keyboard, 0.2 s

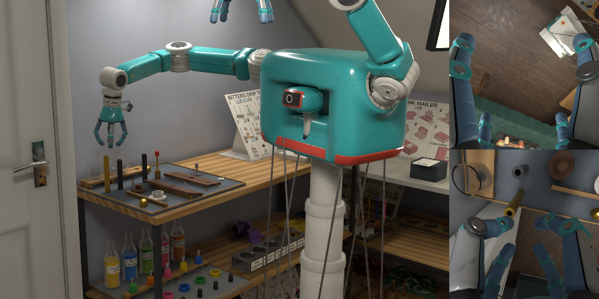R -377 444 1912, -10 99 6, 22 8 -97, 36, tips 0 -25 123, 25 0 123, 0 25 123, -25 0 123. L 39 27 1293, 0 100 0, -56 0 83, 126, tips 0 73 123, 73 0 123, 0 -73 123, -73 0 123. Base. Camera 1493, 0 24 97, 100 0 0

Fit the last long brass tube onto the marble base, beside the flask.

R> a14 f5 w15 k3 l4 L> a1 B -1 0 0.0
